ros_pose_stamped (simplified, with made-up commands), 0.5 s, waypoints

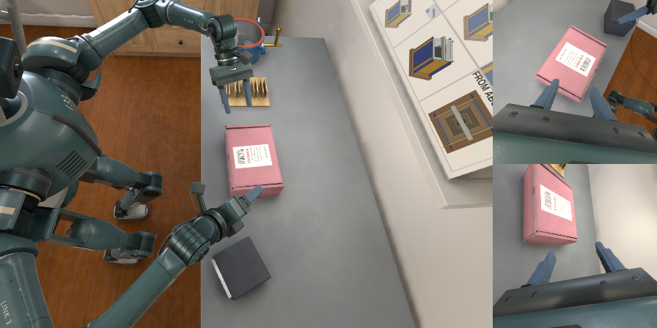R 563 -140 169, 59 63 -50, 54 15 83, 76. L 541 140 183, 26 -57 -78, -91 -40 -1, 59. Base. Camera 495 -372 795, 10 46 -88, 99 -2 10
right_pose: {position: {x: 0.5633, y: -0.1403, z: 0.1691}, orientation: {x: 0.432, y: 0.751, z: 0.487, w: 0.111}}
right_gripper: {position: 0.0757}
left_pose: {position: {x: 0.5415, y: 0.1404, z: 0.1834}, orientation: {x: 0.789, y: -0.516, z: 0.282, w: 0.178}}
left_gripper: {position: 0.0587}
base: {forward: 0.0000, left: 0.0000, turn_left: 0.000}

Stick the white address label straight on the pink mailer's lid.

right_pose: {position: {x: 0.5633, y: -0.1402, z: 0.1689}, orientation: {x: 0.433, y: 0.751, z: 0.486, w: 0.111}}
right_gripper: {position: 0.0802}
left_pose: {position: {x: 0.5344, y: 0.1955, z: 0.1986}, orientation: {x: 0.787, y: -0.490, z: 0.319, w: 0.196}}
left_gripper: {position: 0.0802}
